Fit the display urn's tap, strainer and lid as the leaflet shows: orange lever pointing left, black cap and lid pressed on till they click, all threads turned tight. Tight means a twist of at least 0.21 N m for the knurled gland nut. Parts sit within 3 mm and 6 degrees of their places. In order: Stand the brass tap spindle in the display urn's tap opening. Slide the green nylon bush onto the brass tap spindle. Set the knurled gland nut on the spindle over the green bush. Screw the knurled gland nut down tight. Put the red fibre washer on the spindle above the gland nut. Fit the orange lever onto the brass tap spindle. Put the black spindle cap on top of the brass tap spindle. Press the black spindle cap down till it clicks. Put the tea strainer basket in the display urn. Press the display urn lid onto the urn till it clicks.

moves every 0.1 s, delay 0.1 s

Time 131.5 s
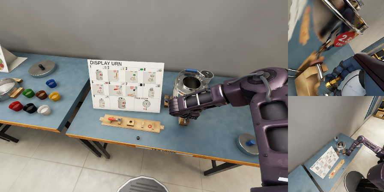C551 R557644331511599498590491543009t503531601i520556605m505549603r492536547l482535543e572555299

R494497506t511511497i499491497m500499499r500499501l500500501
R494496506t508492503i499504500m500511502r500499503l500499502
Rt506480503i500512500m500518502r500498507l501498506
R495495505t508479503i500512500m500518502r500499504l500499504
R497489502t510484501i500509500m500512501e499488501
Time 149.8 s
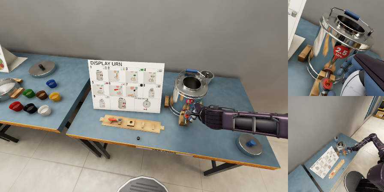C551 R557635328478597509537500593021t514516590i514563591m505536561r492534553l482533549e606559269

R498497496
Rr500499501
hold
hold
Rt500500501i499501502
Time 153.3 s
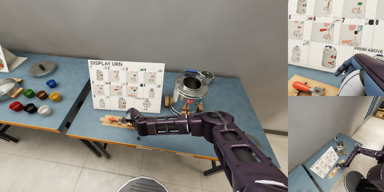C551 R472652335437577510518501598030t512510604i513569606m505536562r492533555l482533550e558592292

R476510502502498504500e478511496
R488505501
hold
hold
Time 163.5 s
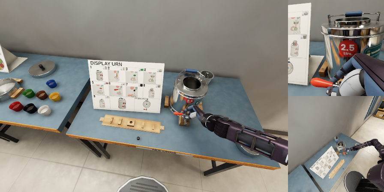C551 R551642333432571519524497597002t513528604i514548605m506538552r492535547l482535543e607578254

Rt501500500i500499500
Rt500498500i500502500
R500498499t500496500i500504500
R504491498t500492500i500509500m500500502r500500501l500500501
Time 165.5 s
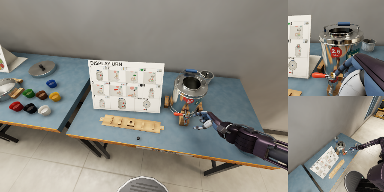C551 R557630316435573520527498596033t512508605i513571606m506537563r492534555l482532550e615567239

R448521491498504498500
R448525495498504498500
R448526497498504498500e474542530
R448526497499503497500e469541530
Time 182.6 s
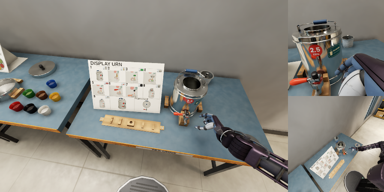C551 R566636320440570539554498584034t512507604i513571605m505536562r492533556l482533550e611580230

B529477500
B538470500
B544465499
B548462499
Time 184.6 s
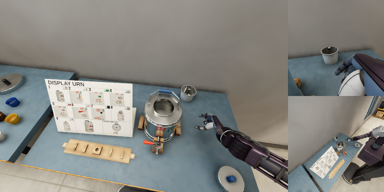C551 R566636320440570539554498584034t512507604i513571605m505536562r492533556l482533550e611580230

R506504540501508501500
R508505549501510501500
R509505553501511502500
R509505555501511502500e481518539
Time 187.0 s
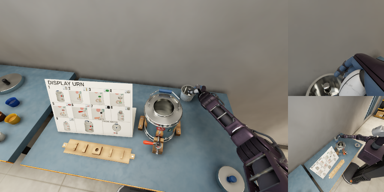C551 R574644378455565562581500559026t513513604i513566605m505536562r492533556l482533550e584597272

R493507507t500504500i500495500
Ri500495500
Rt500504500i500495500
Rt500504500i500495500
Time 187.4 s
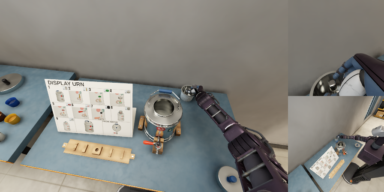C551 R572646381455565562581500559018t513517604i513560605m505536562r492533556l482533550e579598276

Rt500504500i500495500
Rt500504500i500495500
Rt500504500i500495500
Rt500504500i500495500
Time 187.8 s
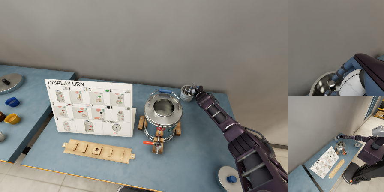C551 R572646381455565562581500559011t513522604i513554605m505536562r492533556l482533550e579598276

Rt500504500i500495500
Rt500504500i501494500
Rt500501499i500497499
Rt500506498i501493497m500500499r500501499l500500499
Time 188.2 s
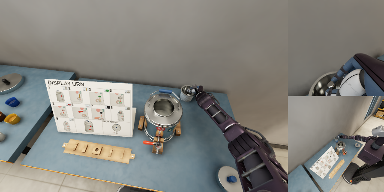C551 R572646381455565562581500559006t513524605i513550606m505536562r492533556l482533550e579598276

Rt501512496i502489495m500500497r500500497l501500498
Rt501514496i502488495
Rm500500497r500500498l501500498
R499493500m500500497r500500498l500500498
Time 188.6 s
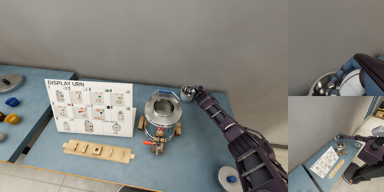C551 R572647381455565562581500559005t513525604i513548605m505536559r492533553l483533548e579598276

R499487500r500500498l500500498
R499482499t502513496m500500497r500500498l500500498
R498481498500499500500e513489498
R497475496500496500500m500500498r500500498l500501498
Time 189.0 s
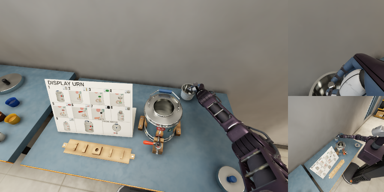C551 R572642381455565562581500559005t512525604i513548605m505537556r492533551l482533546e581597275

R494467494500492500500m500500498r500500498
R492458491500489500500
R490449490500487500500
R489446489500486500500m500501499r499501499l500501499
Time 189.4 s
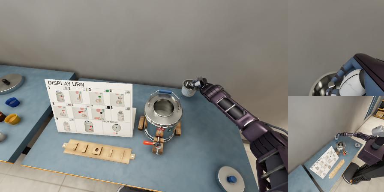C551 R570628378449565556574500568005t513525604i513549605m505537554r492533549l482534544e590590273

R488445488500486500500
R488445488500486500500e522460496
R488444488500485500500
R487445487500484500500r500501499l500500499
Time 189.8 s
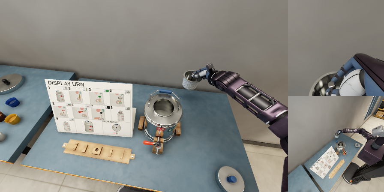C551 R565606373439565545560500580005t513525604i513549605m505538553r491534548l482535543e599576271

R484447483500484500500
R478454477500483500500
R471461472500482500500
R466474467500482500500
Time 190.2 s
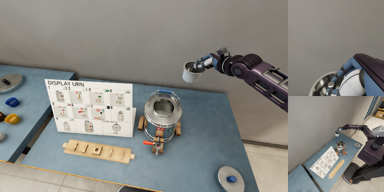C551 R558587365430565530540500592005t513525604i513549605m505538553r491535547l482535543e605563269

R463484463500483500500
R461494461500484501500
R461500460500485501500
R460504459500485500500e504501492
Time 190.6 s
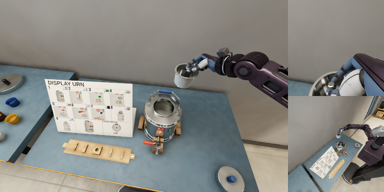C551 R543581350425565514518500598005t513525604i513549605m505538553r491535547l482535543e608560265

R460505460500486500500e502499496
R461506462500486500500
R464507465500486500500
R474511474499490500500
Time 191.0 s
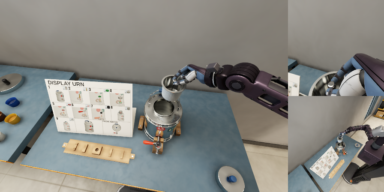C551 R528584334424565499499500600005t513525604i513549605m505538553r491535547l482535543e609561263

R485513485499495500500
R493510494
hold
R498501499
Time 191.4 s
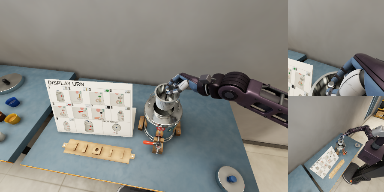C551 R523588328424565494492501600005t513525604i513549605m505538553r491535547l482535543e608563263

hold
hold
hold
R499509500
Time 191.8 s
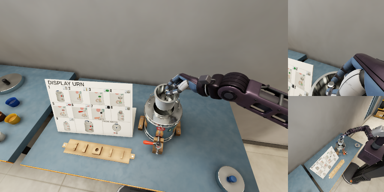C551 R523588328424565494492501600005t513525604i513549605m505538553r491535547l482535543e608563263

R499519500
R499527500
R499531500
R499533500
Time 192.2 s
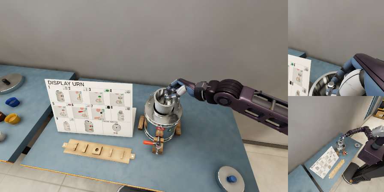C551 R523596329424565493492501600005t513525604i513549605m505538553r491535547l482535543e608566263

R498532500
R499526500
R499519499
R499514499
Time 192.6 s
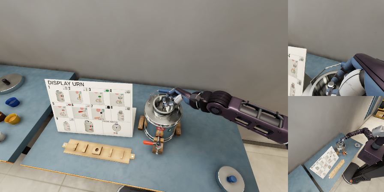C551 R523608329424565493492501600005t513525604i513549605m505538553r491535547l482535543e606572262

R499511499
R499506499
hold
hold
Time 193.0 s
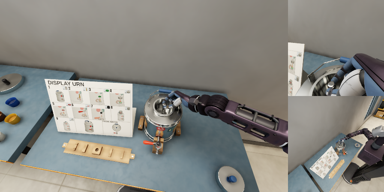C551 R523612328424565494492501600005t513525604i513549605m505538553r491535547l482535543e606575262

hold
R499500500
hold
hold
Rt502511497i501491497r500501500
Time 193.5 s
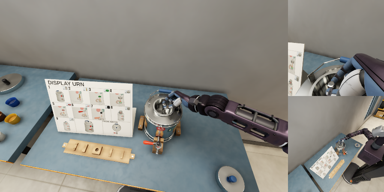C551 R523612329424565494492501600005t513525604i513549605m505538553r491535547l482535543e606575262

R499499500t501504499i501497499
Rt500499500i500501500r500499500
Rt500497500i500503500r500499500
Rt500495500i499504500
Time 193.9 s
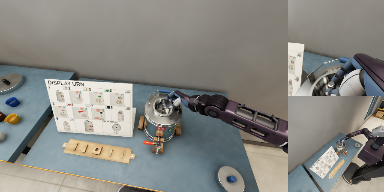C551 R523612329424565494492501600007t513525604i513550605m505538553r492535547l482535543e606575262

R500499499t500492500i499510500m500500503r500499502l500500501
R504495499t500496500m500499505r500499505l500498504
R509490499i500505500m500499503r500499504l500499503
R513484497m500498504l501499505
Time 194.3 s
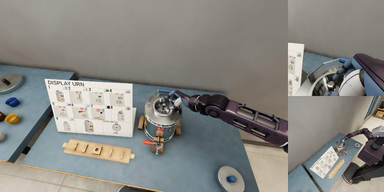C551 R524611329424565494492501600017t513518604i512559605m505537556r492534549l481534544e606574262

R514481495m500500505r500500502e510481490
R511482494l501499503
R508486494m500500502r500500502
R503492496m500500501r500500502l500500501
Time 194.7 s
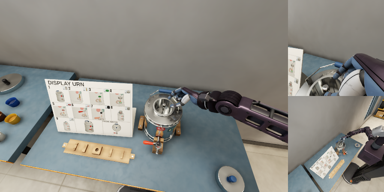C551 R529605327424565494492501600017t513518604i513560605m505536561r492534553l482533549e609568258

hold
Rr500500501
Rr500500501
hold
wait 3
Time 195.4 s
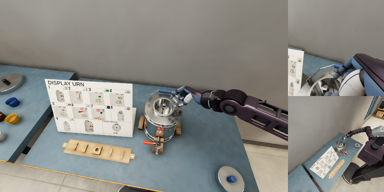C551 R530603326424565494492501600017t513518604i513560605m505536562r492533555l482533550e610566257

hold
Rt500499501i500502501m500500501
Rt500493502i501509502m499501510
Rt500483501i502518501m499511528
Rt500477499i504521499m499537539
Rt500479497i504517497m501548530
Ri505511498m501537513
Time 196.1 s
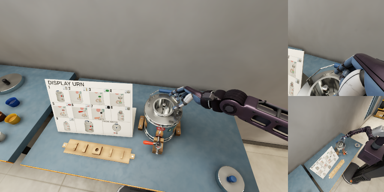C551 R530603326424565494492501600048t513502606i515579607m504548593r492533555l482533550e610566257

Rm501521502
hold
Rt500499500
Rm500502499
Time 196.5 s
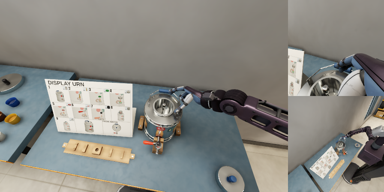C551 R530603326424565494492501600081t513490603i520589604m505588606r492533555l482533550e610566257

hold
hold
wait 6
R507493497500504499500t500504501i500498501m500497500
R516487494500510498500t500510501i500486501m500487500
